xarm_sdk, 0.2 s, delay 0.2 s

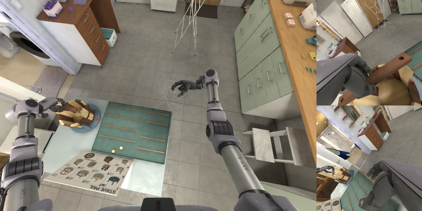R 576 -120 329, -55 78 -31, 82 43 -37, 64, tips 14 7 124, 24 86 125, 5 86 126, -11 40 66, -27 38 59. L 481 656 270, -2 1 -100, -99 12 2, 24, tips 15 -27 124, 22 -66 125, 5 -66 125, -12 -43 56, -28 -40 51. Base. Head 0 69. Camera 216 0 999, 36 0 -93, 0 -100 0
right.set_servo_cartesian([576.2, -119.5, 329.2, -130.3, -61.3, 71.8])
right.set_gripper_position(568)
right.move_thumb(14.5, 7.0, 124.4)
right.move_index(24.0, 85.7, 125.5)
right.move_middle(5.0, 86.5, 125.8)
right.move_ring(-11.3, 39.8, 65.9)
right.move_little(-27.1, 37.7, 59.3)
left.set_servo_cartesian([481.4, 655.7, 269.8, 179.1, 0.3, -97.1])
left.set_gripper_position(212)
left.move_thumb(14.6, -27.1, 124.4)
left.move_index(22.1, -65.6, 125.4)
left.move_middle(5.0, -66.4, 125.0)
left.move_ring(-11.8, -43.0, 55.9)
left.move_little(-27.7, -40.0, 50.8)
base.move(0.0, 0.0, 0.0)
head.move(0.1, 68.8)

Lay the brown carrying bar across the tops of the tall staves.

right.set_servo_cartesian([576.1, -119.3, 329.2, -130.2, -61.3, 71.8])
right.set_gripper_position(573)
right.move_thumb(14.6, 6.9, 124.4)
right.move_index(24.3, 85.9, 125.5)
right.move_middle(5.0, 86.7, 125.8)
right.move_ring(-11.4, 39.8, 65.8)
right.move_little(-27.3, 37.7, 59.4)
left.set_servo_cartesian([482.0, 655.7, 261.4, 179.1, 0.3, -97.0])
left.set_gripper_position(74)
left.move_thumb(16.4, -39.8, 121.3)
left.move_index(21.1, -58.6, 123.4)
left.move_middle(5.0, -62.6, 123.5)
left.move_ring(-11.7, -43.1, 55.9)
left.move_little(-27.3, -39.3, 51.3)
